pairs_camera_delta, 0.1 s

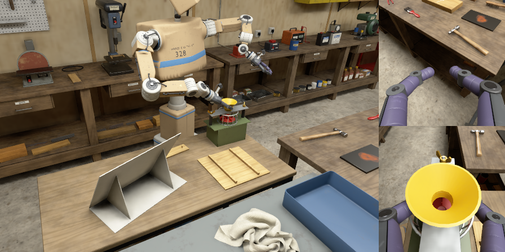R 223 -117 1640, 73 33 60, 44 44 -78, 46, tips 0 -30 146, 0 32 146. L 531 -354 1868, 76 65 4, -34 46 -82, 23, tips 0 20 146, 0 -19 146. Base. Camera 924, 1 -87 -49

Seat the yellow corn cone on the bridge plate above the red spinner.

R: position x=+0 y=+1 z=+1 rotation rx=+0.1 ry=+0.1 rz=-0.2 grip=-15 thumb thumb_x=+0 thumb_y=+17 thumb_z=-4 index index_x=+0 index_y=-26 index_z=-8 | L: position x=+0 y=+0 z=+0 grip=+1 thumb thumb_x=+0 thumb_y=+0 thumb_z=+1 index index_x=+0 index_y=-1 index_z=+1
